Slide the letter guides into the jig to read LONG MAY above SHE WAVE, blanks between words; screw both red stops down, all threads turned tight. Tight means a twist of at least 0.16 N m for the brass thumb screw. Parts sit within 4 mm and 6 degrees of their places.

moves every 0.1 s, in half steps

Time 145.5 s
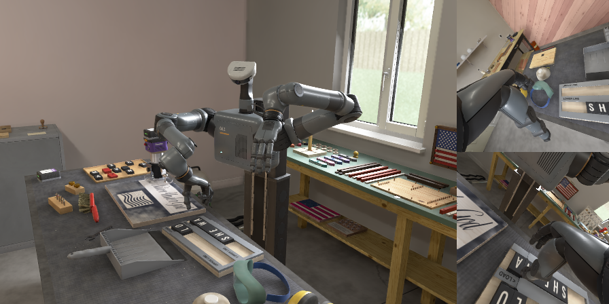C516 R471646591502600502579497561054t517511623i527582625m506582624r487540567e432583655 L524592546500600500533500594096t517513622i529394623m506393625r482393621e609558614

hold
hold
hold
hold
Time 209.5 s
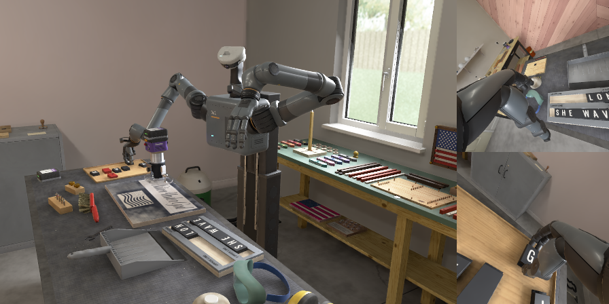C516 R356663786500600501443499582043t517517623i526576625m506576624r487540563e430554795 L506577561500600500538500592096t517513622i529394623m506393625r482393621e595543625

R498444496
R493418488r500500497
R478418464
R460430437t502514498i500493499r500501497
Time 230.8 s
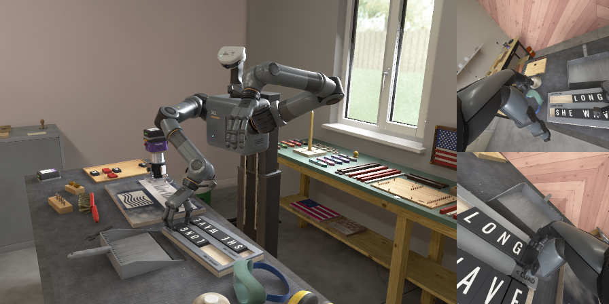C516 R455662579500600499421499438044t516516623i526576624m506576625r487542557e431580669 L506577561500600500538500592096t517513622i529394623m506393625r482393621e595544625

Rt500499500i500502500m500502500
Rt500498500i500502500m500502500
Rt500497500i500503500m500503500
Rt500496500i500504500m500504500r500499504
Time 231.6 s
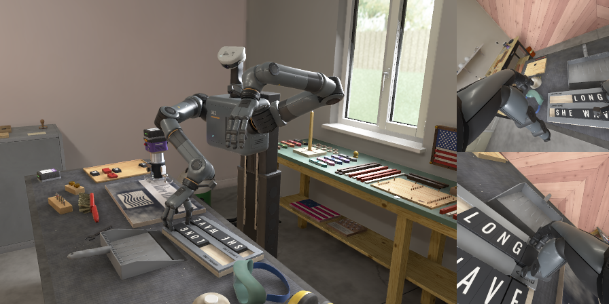C516 R455662579500600499421499438054t516511624i527582624m506582625r487540564e431580669 L506577561500600500538500592096t517513622i529394623m506393625r482393621e595544625

R500486500
R499462502e492470504
R496428502e486452507 Le500500500
R483404508e474440514
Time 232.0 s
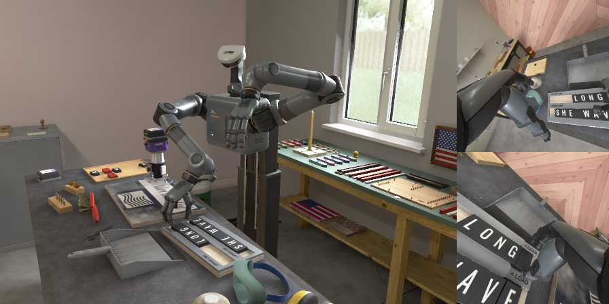C516 R455653579500600499421499438054t516511624i527582624m506582625r487540566e430574670 L506577561500600500538500592096t517513622i529394623m506393625r482393621e595543625

R462398518
R438396528
R421404539500504500500
R413412548502510501500e443446561
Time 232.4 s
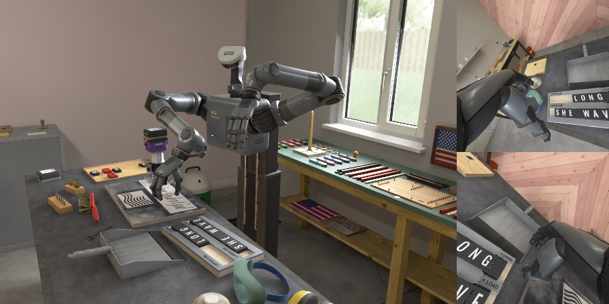C516 R443632585499600499421499439054t516511624i527582624m506582625r487540566e418562678 L506577561500600500538500592096t517513622i529394623m506393625r482393621e595543625

R410416556502516501500e451446563
R412424564502524501500e455454564
R412434571501534498500e460462564
R410450582501540498500e463470567
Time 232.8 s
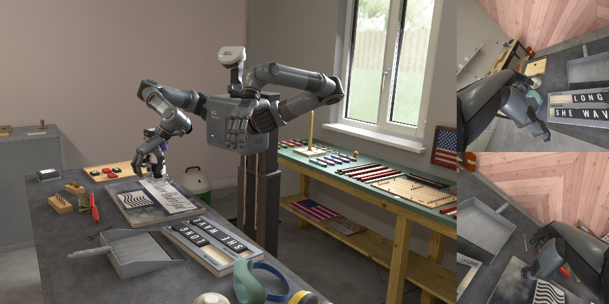C516 R424615598499600499411499454054t516511624i527582624m506582625r487540566e408552692 L506577561500600500538500592096t517513622i529394623m506393625r482393621e595543625

R409464591502544501500e466476569
R408478595502546501500e468484570
R410490599502544501500e470490571
R411500602503542499500e472496575
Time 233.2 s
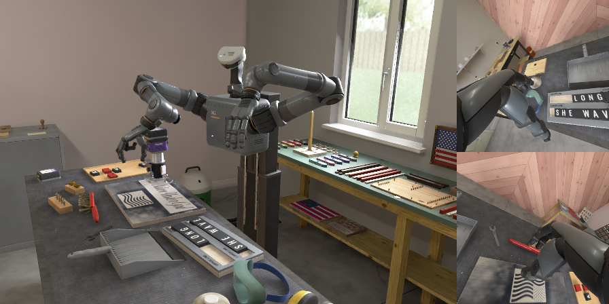C516 R405610617498600499401498484054t516511624i527582624m506582625r487540566e401548708 L506577561500600500538500592096t517513622i529394623m506393625r482393621e595544625

R414506601503540499500e475500577
R415514602502538501500e480502578
R415518602502534501500e484504578
R417518603500532500500e488508579
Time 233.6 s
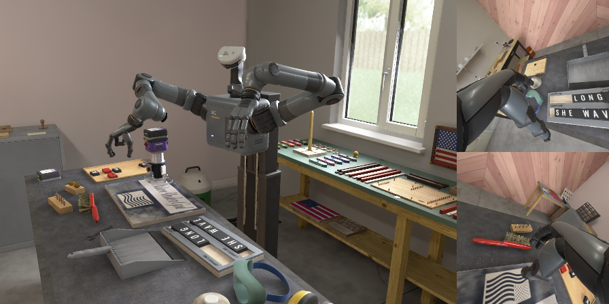C516 R386612639498600500401498511054t516511624i527582624m506582625r487540566e396548725 L506577561500600500538500592096t517513622i529394623m506393625r482393621e595544625

R417520603501530498500e493510579
R419522604502528501500e497512580
R420522603502526501500e502512576
R420524603502526501500e506512574
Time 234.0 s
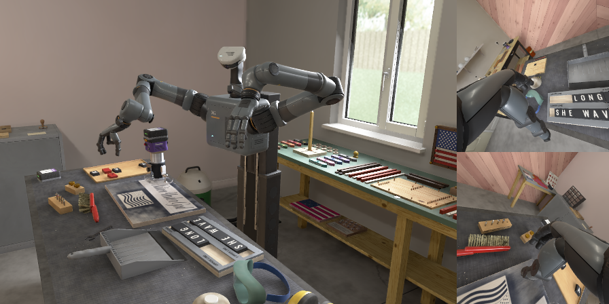C516 R371616658498600501404498529054t516511624i527582624m506582625r487540566e395551743 L506577561500600500538500592096t517513622i529394623m506393625r482393621e595544625

R422526602500524500500e510512569
R424528603500522500500e512514565
R426528604502522501500e515512560
R426532607502522501500e516510552
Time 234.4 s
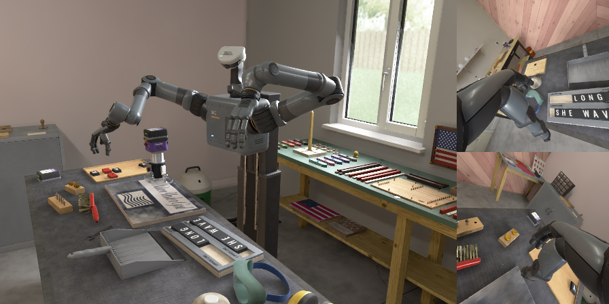C516 R354621680499600501411499546054t516511624i527582624m506582625r487540566e398553757 L506577561500600500538500592096t517513622i529394623m506393625r482393621e595544625

R427532605500522500500
R431534608500522500500
R432536609502522501500
R437540609502522501500
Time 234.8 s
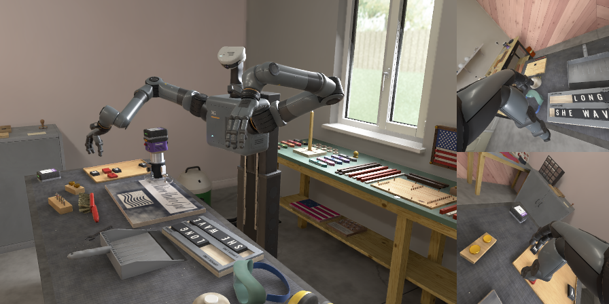C516 R339629703500600501420499559054t516511624i527582624m506582625r487540566e401556767 L506577561500600500538500592096t517513622i529394623m506393625r482393621e595544625

R441550610499520502500
R447564609499520502500
R455580604500520500500
R466590590502520501500e492518494
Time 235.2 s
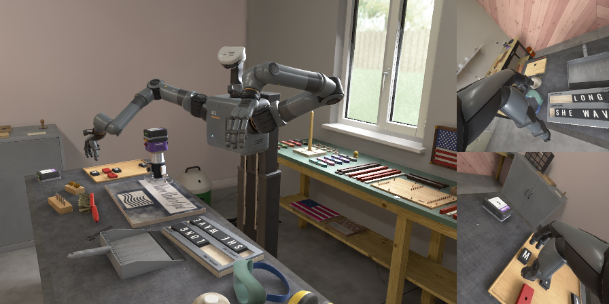C516 R325643730500600502431499573054t516511624i527582624m506582625r487540566e402560771 L506577561500600500538500592096t517513622i529394623m506393625r482393621e595544625

R476586568501516503500e489518488
R487570544501510503500
R494546523
R500524507500502500500
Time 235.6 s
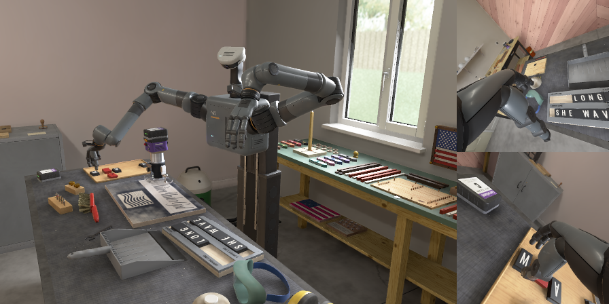C516 R322658740499600502437498578054t516511624i527582624m506582625r487540566e400564769 L506577561500600500538500592096t517513622i529394623m506393625r482393621e595544625

hold
hold
hold
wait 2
R500506500
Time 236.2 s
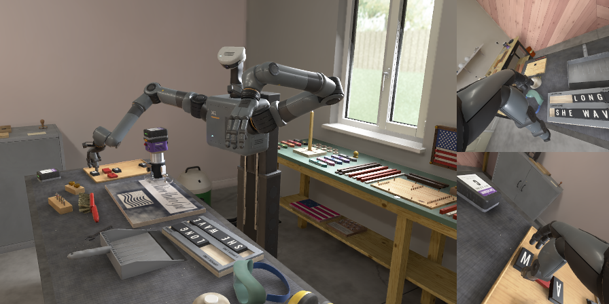C516 R322659741500600502438498578054t516511624i527582624m506582625r487540566e400564768 L506577561500600500538500592096t517513622i529394623m506393625r482393621e595544625

R500514500
R500520500
R500520500
R500518500
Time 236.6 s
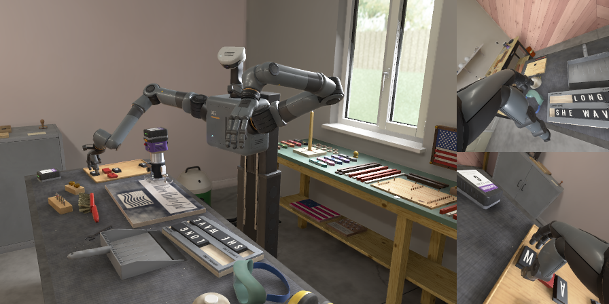C516 R322663741500600502438498578054t516511624i527582624m506582625r487540566e399566767 L506577561500600500538500592096t517513622i529394623m506393625r482393621e595544625

R500514500
R500508500
hold
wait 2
Rt501505500i500495500m500495500
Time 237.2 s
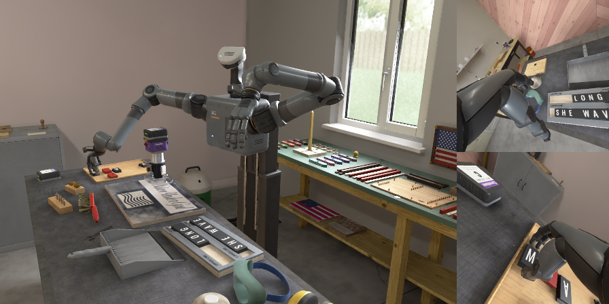C516 R322665741500600502438498578054t516511624i527582624m506582625r487540566e399567766 L506577561500600500538500592096t517513622i529394623m506393625r482393621e595544625

hold
Rt500505500i500495500m500495500
Rt500504500i500495500m500494500
Rt500499500i500500501m500499500
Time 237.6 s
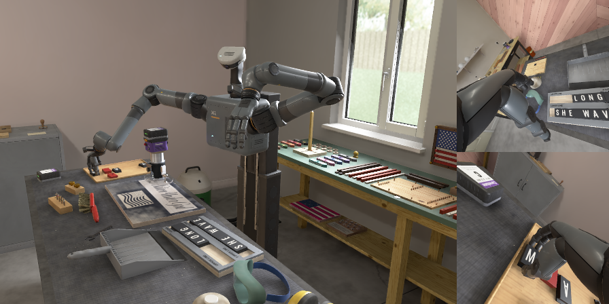C516 R322665741500600502438498578045t517515624i526576625m506576625r487540566e399567766 L506577561500600500538500592096t517513622i529394623m506393625r482393621e595544625

Rt501505500i500499500m500498499
Rt501511498i500497499m500496498r500500497
Rt501514498i500494499m500494498
R500494500r500500497
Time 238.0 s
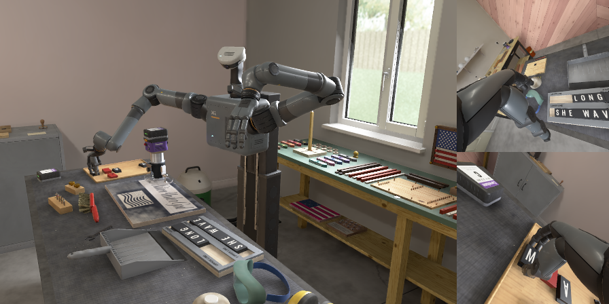C516 R322665741500600502438498578043t517517623i526576625m506576624r487540564e399567766 L506577561500600500538500592096t517513622i529394623m506393625r482393621e595544625

R500484500t500513498i499492499m500492498r500500497
R502460497r500500497
R503428492r500500497
R507410476500498500500
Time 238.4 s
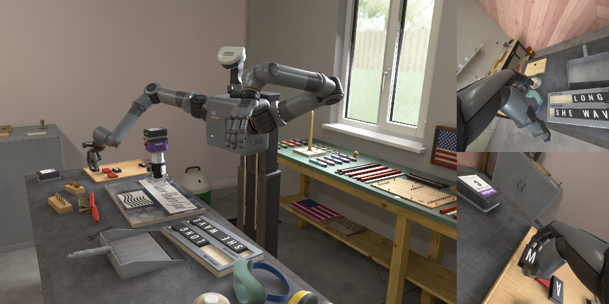C516 R322657740499600502438498578042t516517623i526576625m506576624r487540561e401564769 L506577561500600500538500592096t517513622i529394623m506393625r482393621e595544625

R517414446t501513498m500493499r500501497
R526434414e495480482
R534456388e482488462
R541474376499500497500m500493498r500501499e475494447
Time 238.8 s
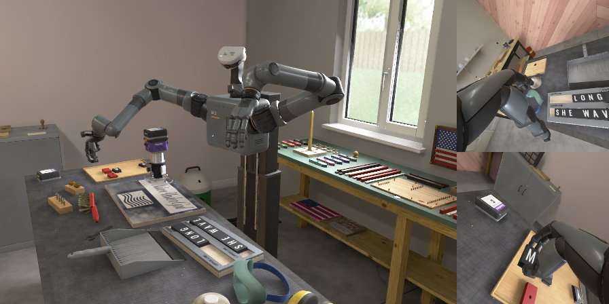C516 R326643727499600502437498578042t516517623i526576625m506576625r487541558e400560767 L506577561500600500538500592096t517513622i529394623m506393625r482393621e595544625

R547486375e473498439
R555492378498500499500e476500436
R560498381e478502432
R566500383498498499500e482500430
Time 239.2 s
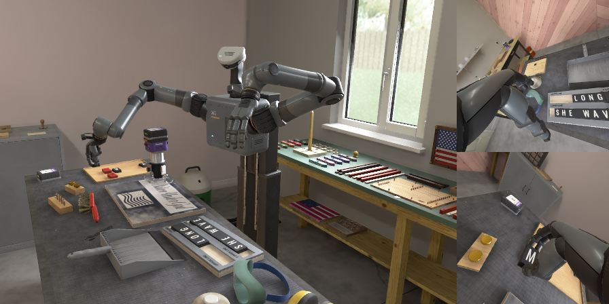C516 R339640697500600501437499578042t516517623i526575625m506576625r487542557e395560753 L506577561500600500538500593096t517513622i529394623m506393625r482393621e595544625

R571502386498496499500
R578502391498490499500
R585504398498486496500
R590504401498480496500e496500437
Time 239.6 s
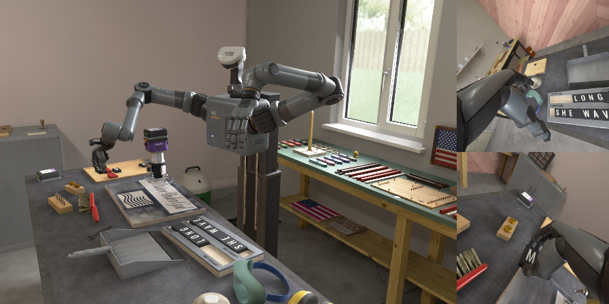C516 R355640674501600500432501574042t516517623i526575625m506576625r487542557e392561739 L506577561500600500538500592096t517513622i529394623m506393625r482393621e595544625

R594502406498472499500e499498440
R597498408498464499500e502498446
R599496409498458496500e505498446
R598496411498452496500e508498445
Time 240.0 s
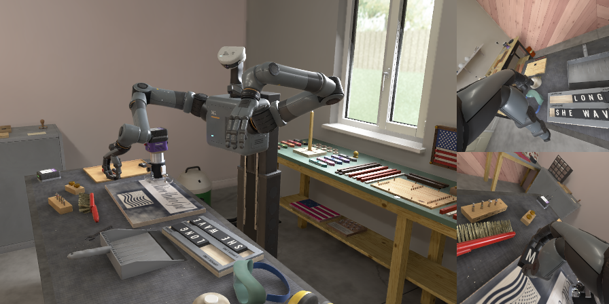C516 R376640654502600499416502554042t516517623i526575625m506576625r487542557e393560726 L506577561500600500538500592096t517513622i529394623m506393625r482393621e595544625

R598496411498448499500e510500442
R599494409498446499500t502514498i499494499r500501499e512500443
R599494409499444497500e515498441
R597496408499446497500e519500438
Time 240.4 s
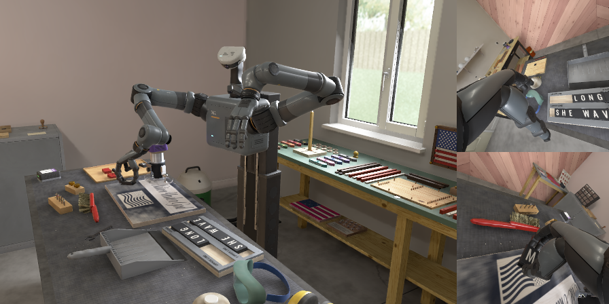C516 R395639637503600500403503522042t517517623i526576625m506575625r486543557e395560713 L506577561500600500538500592096t517513622i529394623m506393625r482393621e595544625

R597500408499448497500e523502436
R597502408499448497500e528508432
R597502408498450499500e534510431
R597508408498452499500e539514430
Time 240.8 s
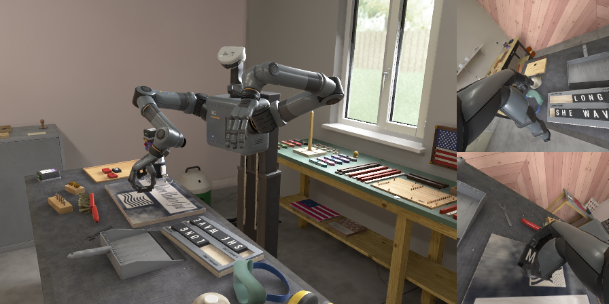C516 R418640615505600502402505479042t517517623i526576625m506575625r486543556e402561698 L506577561500600500538500592096t517513622i529394623m506393625r482393621e595544625

R598516411498454499500e544520431
R595530412499458497500e552524429
R590546416499462497500
R576558428498468499500
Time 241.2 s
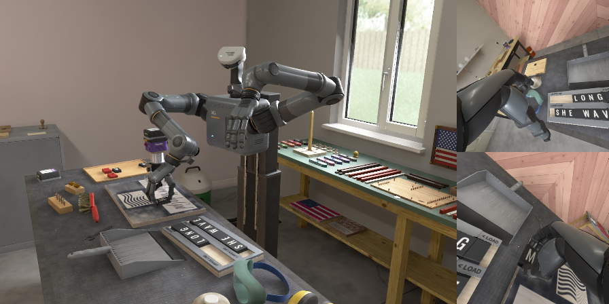C516 R437644598505600504412506452042t517517623i526576625m506575625r486543556e413567682 L506577561500600500538500592096t517513622i529394623m506393625r482393621e595544625

R560564446498478499500
R538556465498486499500
R517540482
R503522495497498501500
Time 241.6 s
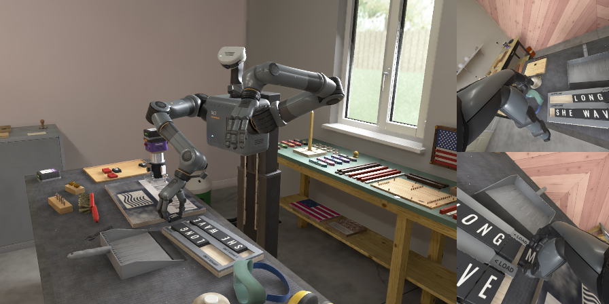C516 R449657588505600505421507439042t517517623i526576625m506575625r486543556e421576675 L506577561500600500538500592096t517513622i529394623m506393625r482393621e595544625

hold
R499502502498500499500
hold
hold
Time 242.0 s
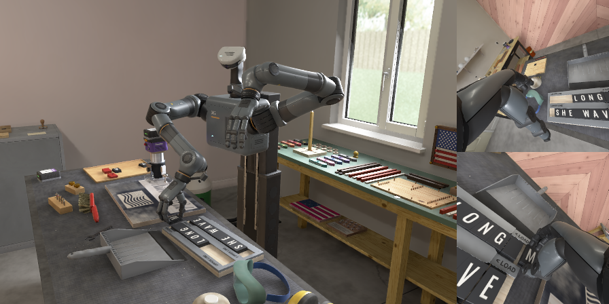C516 R449658588505600504421506438042t517517623i526576625m506575625r486543556e421576675 L506577561500600500538500592096t517513622i529394623m506393625r482393621e595544625

hold
R499508497
R502514497500498500500e508502491
R503512495
R503506495
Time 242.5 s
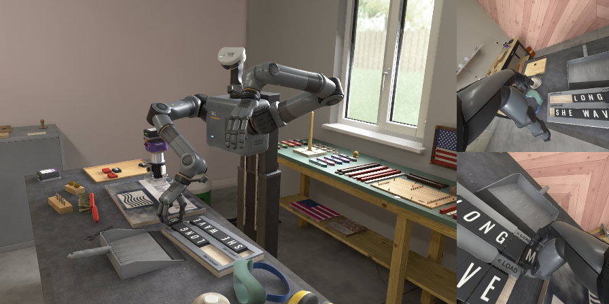C516 R449660587505600504422506438042t517517623i526576625m506575625r486543556e422577674 L506578561500600500538500592096t517513622i529394623m506393625r482393621e595544624

R499502494
R497502493499500502500
R500502493494500506500
R507504493491500511500
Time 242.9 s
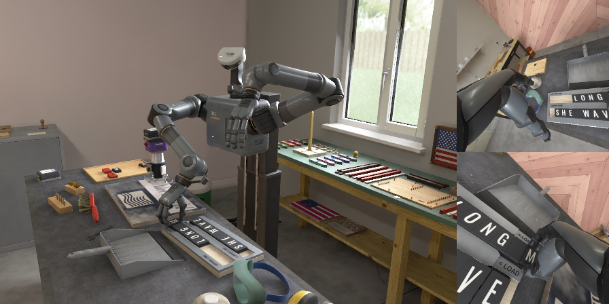C516 R449661586503600502422504438042t517516623i526575625m506575624r486543556e423578673 L506577561500600500538500592096t517513622i529394623m506393625r482393621e595544624

R512502489493500510500
R514500486
R517500482
R515500481
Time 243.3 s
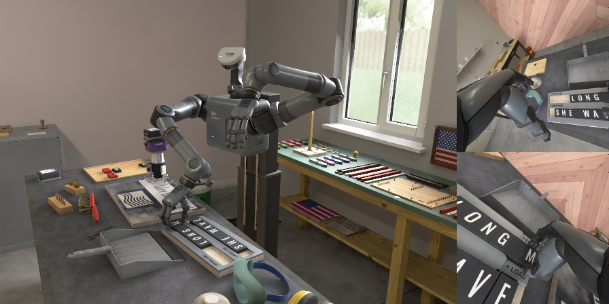C516 R452661583499600499422499438042t517516623i526575625m506575624r486543556e427579671 L506577561500600500538500592096t517513622i529394623m506393625r482393621e595544624

R514500483
R513500484
R511500488
hold
